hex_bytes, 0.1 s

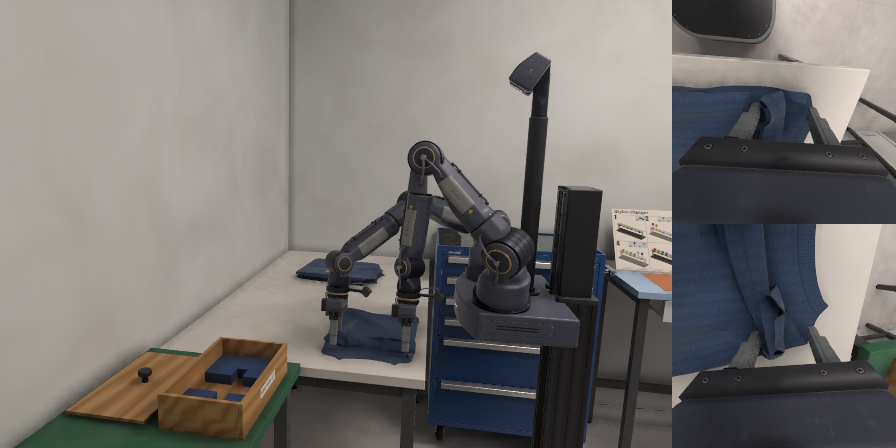R 10 577 1398, -3 99 -15, -18 -15 -97, 64. L 213 578 1358, -3 99 -15, -19 -15 -97, 64. Base. Camera 614, 0 17 99, 100 -2 0

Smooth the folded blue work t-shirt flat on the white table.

7FD83D8078008008006AE7FD84080B8008008006AB800800800
